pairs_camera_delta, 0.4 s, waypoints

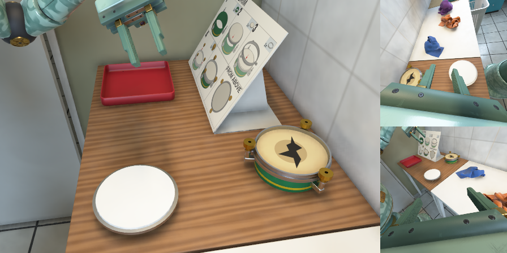R -254 199 114, 49 -8 87, 86 23 -47, 110. L -72 -125 510, 33 93 -19, -91 36 19, 40. Base. Camera 504, 0 -79 -62

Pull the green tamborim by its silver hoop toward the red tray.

R: position x=+0 y=+0 z=+0 | L: position x=+115 y=-10 z=+23 rotation rx=+12.9 ry=-2.8 rz=-0.3 | base forward=+0 left=+0 turn_left=+0.0
